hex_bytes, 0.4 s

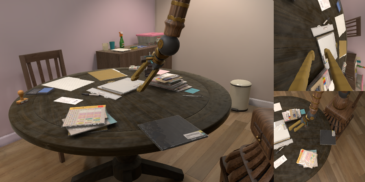R -5 349 1131, -44 71 55, -44 -71 55, 50. Camera 1131, -1 33 94, 100 3 0

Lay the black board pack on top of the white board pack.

9E85874B97256C5905A4F
